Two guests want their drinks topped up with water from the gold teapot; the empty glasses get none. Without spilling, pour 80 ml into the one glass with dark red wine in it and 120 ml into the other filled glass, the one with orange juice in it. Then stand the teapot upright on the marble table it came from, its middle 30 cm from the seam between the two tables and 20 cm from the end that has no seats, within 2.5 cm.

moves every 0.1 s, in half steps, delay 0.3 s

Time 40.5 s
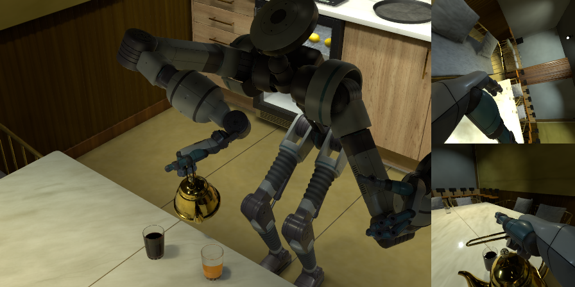C533 R474775609477583449403481513000t584617599i533558573m507555567e433699700 L591731533401488491496462592119t521513652i530370654m506370654e642828621

R515506485514498499500
R509506489514498501500
R507506490514496501500
R505504490514496501500
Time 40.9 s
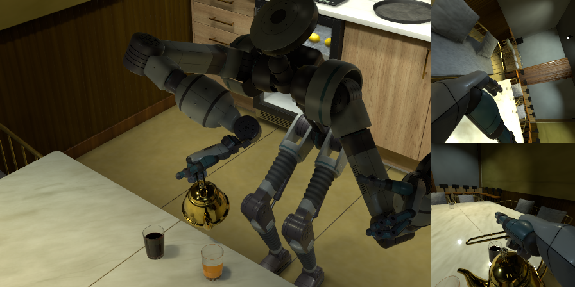C533 R481778604477587456403479509000t584617599i533558573m507555567e438700693 L591731533401488491496462592119t521513652i530370654m506370654e642828621

R503504492514498501500
R504504494512498501500
R504502494508498501500
R504498496506498500500
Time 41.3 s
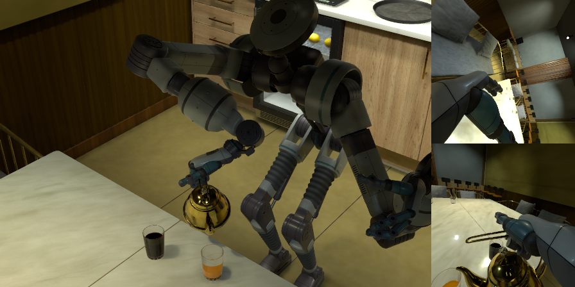C533 R481780602476590464403476505000t584617599i533558573m507555567e441700690 L591731533401488491496462592119t521513652i530370654m506370654e642828621

R502498498
R502496500504500498500
hold
hold
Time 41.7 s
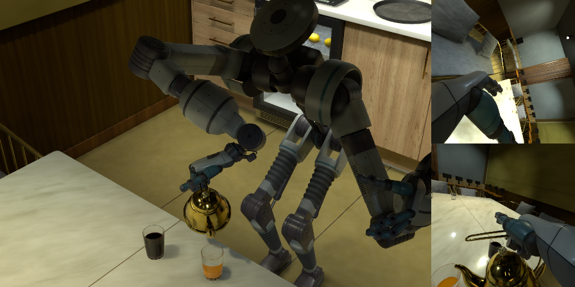C533 R482781601476591467403475503000t584617599i533558573m507555567e442700688 L591731533401488491496462592119t521513652i530370654m506370654e642828621

hold
hold
R500494502
R500494504
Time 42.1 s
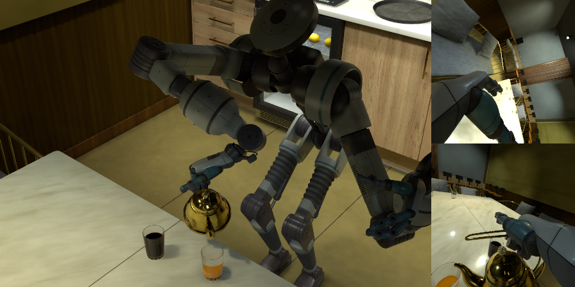C533 R482781601476592468403475503000t584617599i533558573m507555567e442700688 L591731533401488491496462592119t521513652i530370654m506370654e642828621

hold
hold
hold
hold
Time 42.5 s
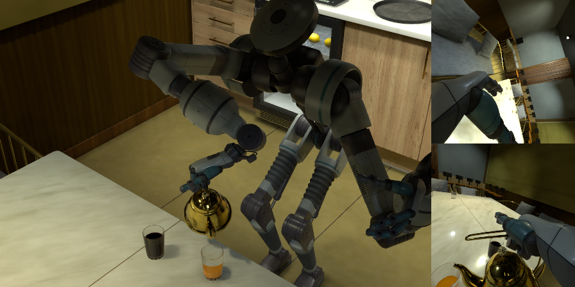C533 R482781601476592468403475503000t584617599i533558573m507555567e442700688 L591731533401488491496462592119t521513652i530370654m506370654e642828621

hold
hold
hold
hold
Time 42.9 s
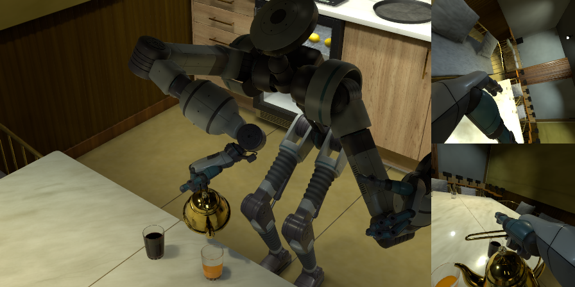C533 R482781601476592468403475503000t584617599i533558573m507555567e442700688 L591731533401488491496462592119t521513652i530370654m506370654e642828621

hold
hold
hold
hold
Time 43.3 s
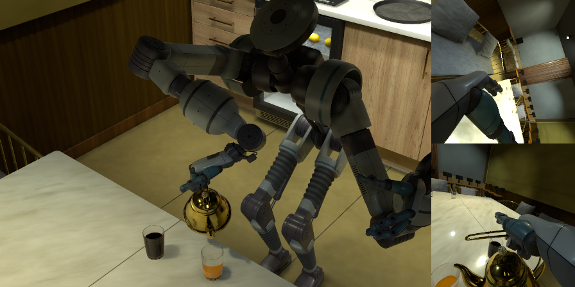C533 R482781601476592468403475503000t584617599i533558573m507555567e442700688 L591731533401488491496462592119t521513652i530370654m506370654e642828621

hold
hold
hold
hold
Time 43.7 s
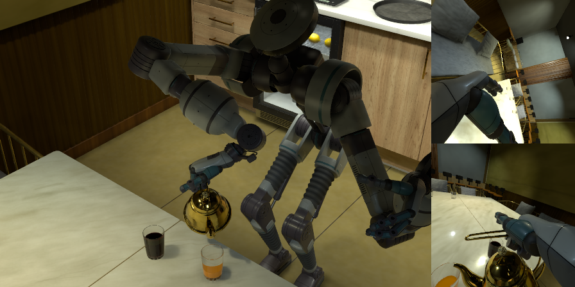C533 R482781601476592468403475503000t584617599i533558573m507555567e442700688 L591731533401488491496462592119t521513652i530370654m506370654e642828621

hold
hold
hold
hold
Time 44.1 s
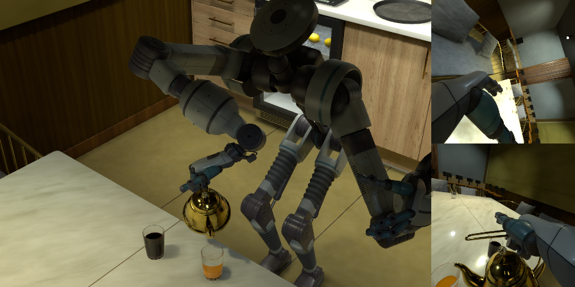C533 R482781601476592468403475503000t584617599i533558573m507555567e442700688 L591731533401488491496462592119t521513652i530370654m506370654e642828621

hold
hold
hold
hold
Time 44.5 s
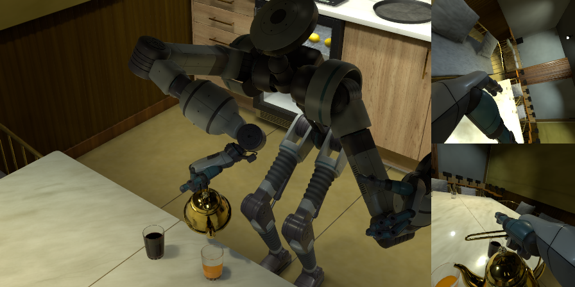C533 R482781601476592468403475503000t584617599i533558573m507555567e442700688 L591731533401488491496462592119t521513652i530370654m506370654e642828621

hold
hold
hold
hold
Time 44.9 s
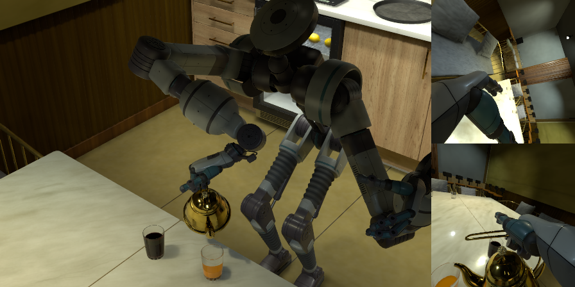C533 R482781601476592468403475503000t584617599i533558573m507555567e442700688 L591731533401488491496462592119t521513652i530370654m506370654e642828621

hold
hold
hold
hold
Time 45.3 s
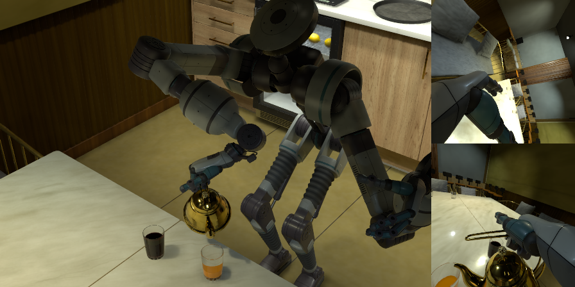C533 R482781601476592468403475503000t584617599i533558573m507555567e442700688 L591731533401488491496462592119t521513652i530370654m506370654e642828621

hold
hold
hold
hold
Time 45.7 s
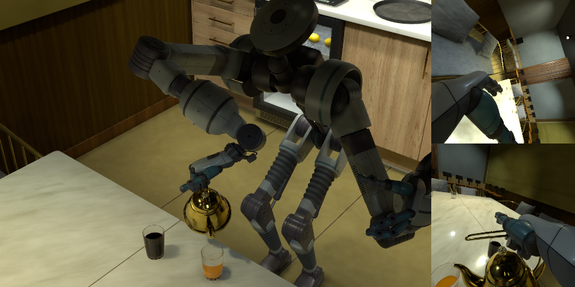C533 R482781601476592468403475503000t584617599i533558573m507555567e442700688 L591731533401488491496462592119t521513652i530370654m506370654e642828621

hold
R502496498504500500500
R502496496508500501500
R502498494512500499500
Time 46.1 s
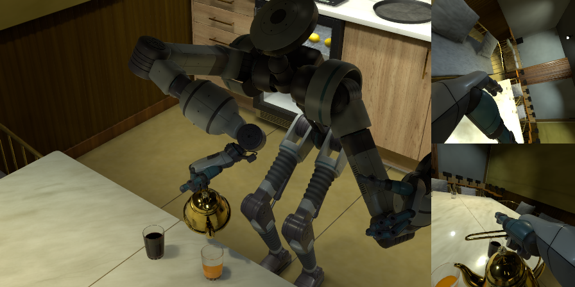C533 R482781601476592468403475503000t584617599i533558573m507555567e442700688 L591731533401488491496462592119t521513652i530370654m506370654e642828621

R503498492514500499500
R503500492514500501500
R503498492514500501500
R503496492514500501500
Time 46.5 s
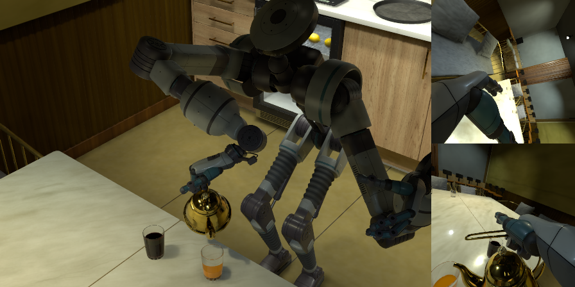C533 R482782600475593473403475501000t584617599i533558573m507555567e444700686 L591731533401488491496462592119t521513652i530370654m506370654e642828621

R502492494514500499500
R502492496512498499500
R500490496512500501500
R502490496512500501500
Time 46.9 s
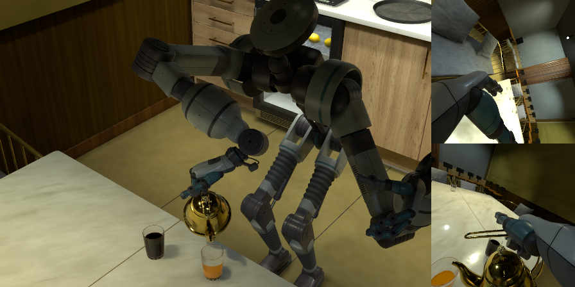C533 R482783599474595483404473499000t584617599i533558573m507555567e447700684 L591731533401488491496462592119t521513652i530370654m506370654e642828621

R502488494510500501500
R502490496510500499500
R502490496510500499500
R502492498508500501500
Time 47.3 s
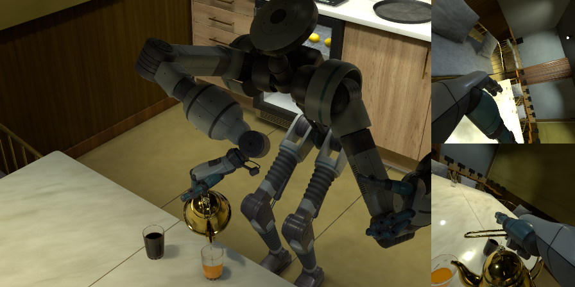C533 R482782598473596490404473497000t584618598i533558574m507555567e449699682 L591731533401488491496462592119t521513652i530370654m506370654e642828621

R502492498506500500500
hold
hold
hold
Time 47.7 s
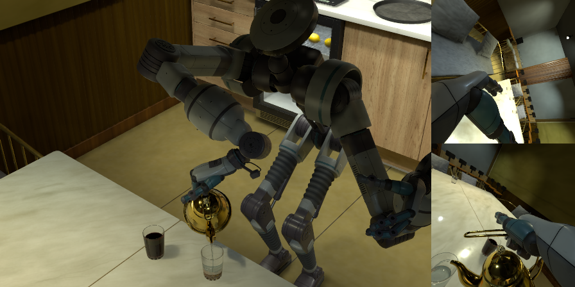C533 R482781597472596495404472495000t585618598i533558574m507555568e451699681 L591731533401488491496462592119t521513652i530370654m506370654e642828621

hold
hold
R500494500
hold
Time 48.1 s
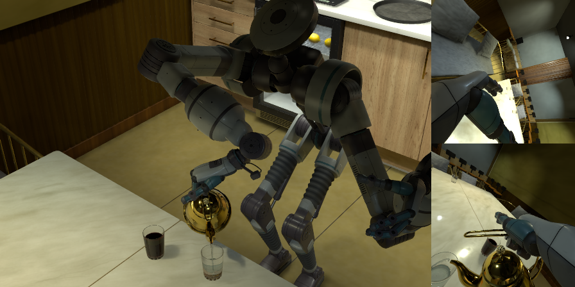C533 R482781597472596496404472495000t585618598i533558574m507555568e451699680 L591731533401488491496462592119t521513652i530370654m506370654e642828621

R500492500502500498500
hold
hold
R502494500502500500500
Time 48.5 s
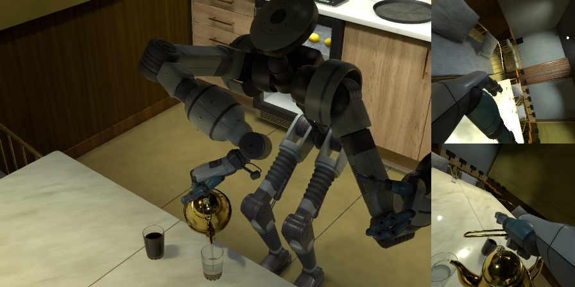C533 R482781597472596496404472495000t585618598i533558574m507555568e451699681 L591731533401488491496462592119t521513652i530370654m506370654e642828621

hold
hold
hold
R502494502502500498500
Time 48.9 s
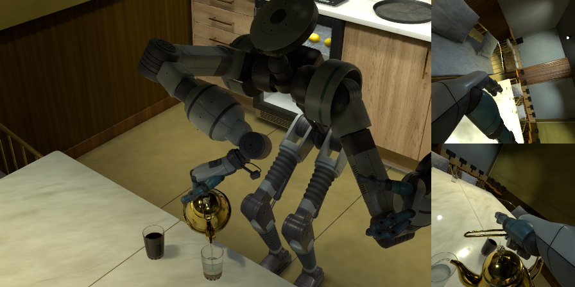C533 R482781597472596496404472495000t585618598i533558574m507555568e451699680 L591731533401488491496462592119t521513652i530370654m506370654e642828621

hold
hold
hold
hold
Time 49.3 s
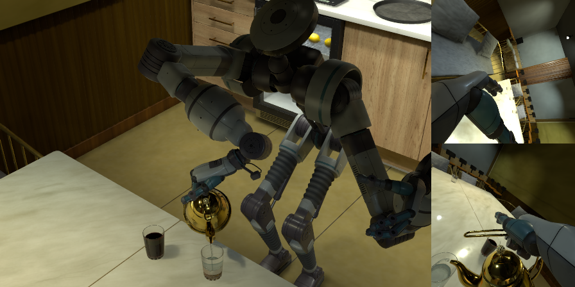C533 R482781597472596497404472495000t585618598i533558574m507555568e451699680 L591731533401488491496462592119t521513652i530370654m506370654e642828621

hold
hold
hold
hold
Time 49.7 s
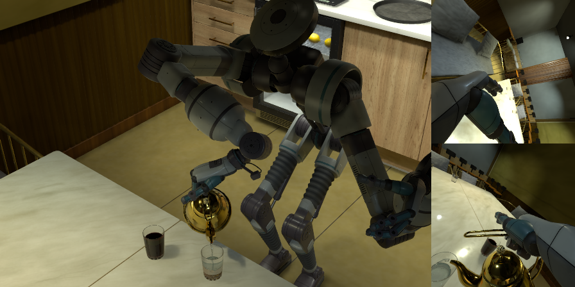C533 R482781597472596497404472495000t585618598i533558574m507555568e451699680 L591731533401488491496462592119t521513652i530370654m506370654e642828621

hold
hold
R502494500502500500500
hold
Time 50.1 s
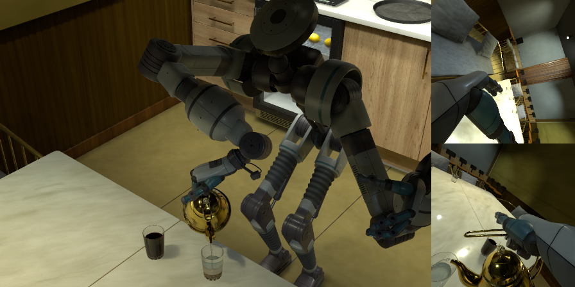C533 R482781597472596497404472495000t585618598i533558574m507555568e451699680 L591731533401488491496462592119t521513652i530370654m506370654e642828621

hold
R500494500502500498500
hold
hold
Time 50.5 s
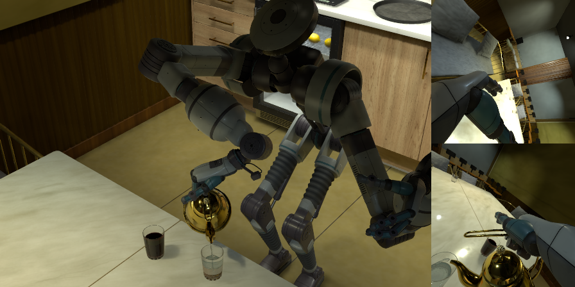C533 R483781597472596497404472495000t585618598i533558574m507555568e452699680 L591731533401488491496462592119t521513652i530370654m506370654e642828621

hold
hold
hold
hold
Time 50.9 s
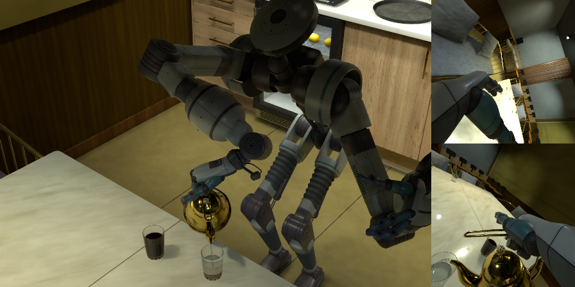C533 R482781597472596497404472495000t585618598i533558574m507555568e451699680 L591731533401488491496462592119t521513652i530370654m506370654e642828621

R502494500
R502494500504500498500
hold
hold
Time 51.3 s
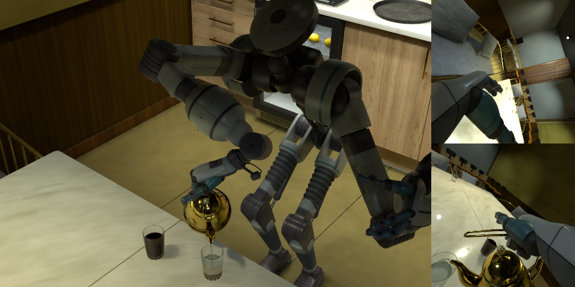C533 R482781597472596497404472495000t585618598i533558574m507555568e451699680 L591731533401488491496462592119t521513652i530370654m506370654e642828621

R502494500500500500500
hold
hold
R500494502
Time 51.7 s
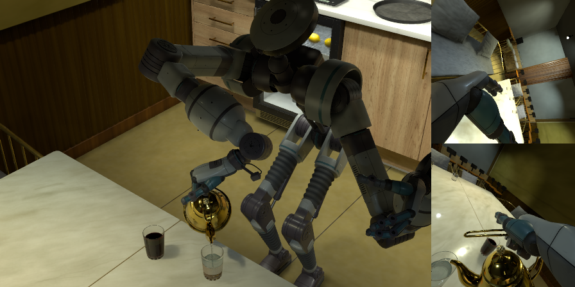C533 R482781597472596499404472494000t585618598i533558574m507555568e452699680 L591731533401488491496462592119t521513652i530370654m506370654e642828621

hold
R500494500502500498500
hold
R502494500
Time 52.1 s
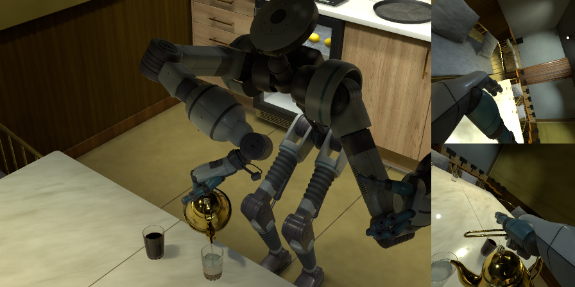C533 R482780597472596498404472494000t585618598i533558574m507555568e452699680 L591731533401488491496462592119t521513652i530370654m506370654e642828621

R502494500502500500500
hold
hold
hold
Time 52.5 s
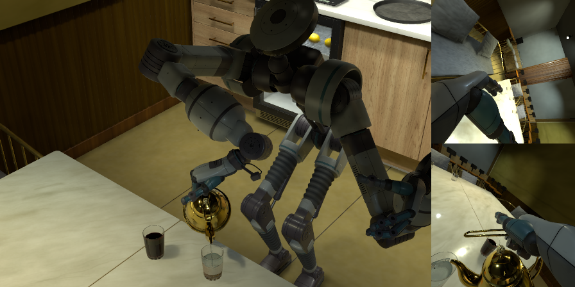C533 R482780597472596499404472494000t585618598i533558574m507555568e452699680 L591731533401488491496462592119t521513652i530370654m506370654e642828621

R500494502502500498500
hold
hold
R502494500
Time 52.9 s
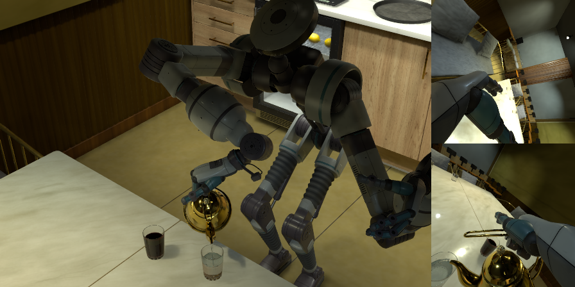C533 R482780597472596499404472494000t585618598i533558574m507555568e452698680 L591731533401488491496462592119t521513652i530370654m506370654e642828621

hold
hold
hold
hold
